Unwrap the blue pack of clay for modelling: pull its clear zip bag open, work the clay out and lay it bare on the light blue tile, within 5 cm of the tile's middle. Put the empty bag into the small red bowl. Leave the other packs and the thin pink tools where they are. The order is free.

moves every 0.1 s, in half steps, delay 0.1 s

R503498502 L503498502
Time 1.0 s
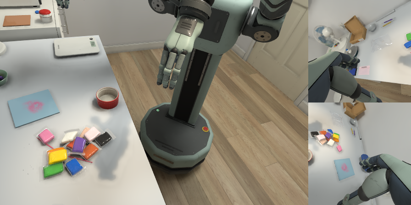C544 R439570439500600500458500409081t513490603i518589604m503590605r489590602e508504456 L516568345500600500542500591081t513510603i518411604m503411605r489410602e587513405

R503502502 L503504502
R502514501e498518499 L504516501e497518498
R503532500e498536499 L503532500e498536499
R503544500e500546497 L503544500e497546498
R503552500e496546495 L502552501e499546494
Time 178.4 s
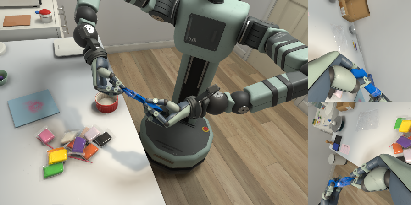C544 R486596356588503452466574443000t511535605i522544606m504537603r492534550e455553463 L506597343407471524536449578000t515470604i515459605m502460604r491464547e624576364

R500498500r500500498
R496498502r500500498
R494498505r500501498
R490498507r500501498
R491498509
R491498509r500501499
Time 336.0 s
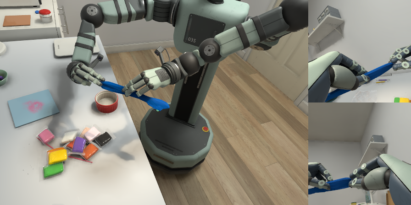C544 R472595361579501439463422450000t512531606i521542606m505546607r492534553e451590457 L492594353422560480529563572000t515465604i519458605m505460605r492464547e596540380

Rr500500498
Rr500500498
Rr500500498
Rr500500498
Rr500500498
Rr500500498 Lt501478489i498511495m498510493r500500501
Rr500501498 Lt499490495i500502498m500501497r500501503
Rt502516495r500501498 Lt498505499i500491500m500489499r500500505
Lt497512500i501486501m500484500r500502507
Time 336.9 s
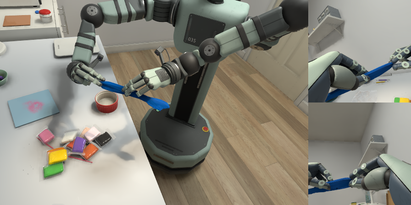C544 R472595361579501439463422450000t512531606i521542605m505546607r492534549e451590457 L492594353422560480529563572000t516465604i520456605m506458605r492464548e596540380

Rr500501499 Lt496514501i500487500m499485500r500502507
Li500493500
Rr500501499 Lt499504500m499498500r500500502
hold
Lt501499500i500501500
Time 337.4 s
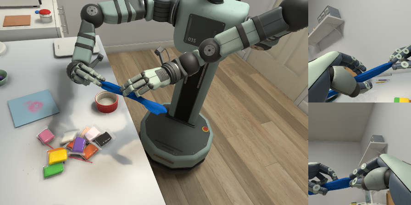C544 R472595361579501439463422450000t512532606i521542605m505546607r492536547e451590457 L492594353422560480529562572022t513478604i520444605m505444605r492466556e596540380

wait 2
L492498504
L481498509
L476500512
L479502512
L479500512
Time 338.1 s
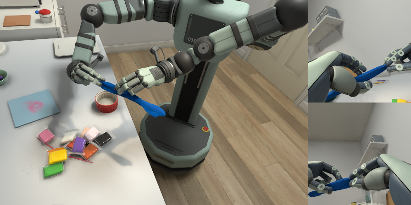C544 R472595361579501439463422450000t512532606i521541605m505546607r492536547e451590457 L487594355422560480530562572021t513478604i520444605m505444605r492466556e592542381

L477500511
L477500511
L480500510
L490498507
hold
